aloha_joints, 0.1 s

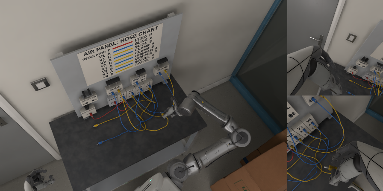R joints 110 128 -90 122 -72 82 -72, 386 -417 228, 31 65 -69, 22 -76 -61, 0, tips 18 40 123, 26 60 124, 7 48 68, -11 46 60. L joints 99 110 -61 108 -53 60 -116, 463 277 449, 15 -80 -59, -97 -24 8, 13, tips 16 -30 122, 18 -72 123, 7 -47 80, -11 -43 71. Torso joints 525. Base. Camera 9 137 1598, 36 -35 -87, -67 -75 2
[1.728, 1.917, -1.069, 1.886, -0.922, 1.045, -2.019, 0.13, 0.016, -0.030, 0.122, 0.018, -0.072, 0.123, 0.007, -0.047, 0.080, -0.011, -0.043, 0.071, 1.923, 2.236, -1.576, 2.131, -1.251, 1.439, -1.249, 0.00, 0.018, 0.040, 0.123, 0.026, 0.060, 0.124, 0.007, 0.048, 0.068, -0.011, 0.046, 0.060, 0.525, 0.000, 0.000, 0.000]

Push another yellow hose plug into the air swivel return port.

[1.728, 1.919, -1.069, 1.888, -0.922, 1.045, -2.019, 0.13, 0.017, -0.030, 0.123, 0.018, -0.072, 0.123, 0.007, -0.047, 0.079, -0.011, -0.044, 0.070, 1.911, 2.105, -1.578, 1.946, -1.209, 1.465, -1.181, 0.00, 0.020, 0.058, 0.115, 0.022, 0.045, 0.114, 0.007, 0.048, 0.068, -0.011, 0.046, 0.060, 0.526, 0.000, 0.000, 0.000]
